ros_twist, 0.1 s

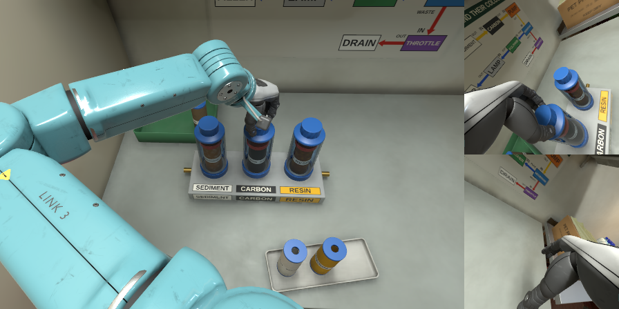R 460 -105 258, 0 0 -100, 100 0 0, 96, tips 15 -12 123, 21 106 124, 4 106 125. L 434 426 220, 0 0 -100, -100 9 0, 37, tips 15 -22 124, 21 -74 125, 4 -74 125. Base. Camera 71 256 671, 48 32 -82, 53 -85 -2

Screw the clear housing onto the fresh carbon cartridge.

right_twist: {linear: {x: 0.000, y: 0.000, z: 0.000}, angular: {x: 0.00, y: 0.00, z: 0.00}}
right_gripper: {position: 0.096}
right_thumb: {thumb_x: 0.000, thumb_y: 0.000, thumb_z: 0.000}
right_index: {index_x: 0.000, index_y: 0.000, index_z: 0.000}
right_middle: {middle_x: 0.000, middle_y: 0.000, middle_z: 0.000}
left_twist: {linear: {x: 0.000, y: -0.006, z: 0.000}, angular: {x: -0.04, y: 0.00, z: -1.50}}
left_gripper: {position: 0.022}
left_thumb: {thumb_x: 0.009, thumb_y: 0.011, thumb_z: 0.000}
left_index: {index_x: 0.000, index_y: 0.000, index_z: 0.000}
left_middle: {middle_x: 0.000, middle_y: 0.000, middle_z: 0.000}
cmd_vel: {linear: {x: 0.000, y: 0.000}, angular: {z: 0.00}}
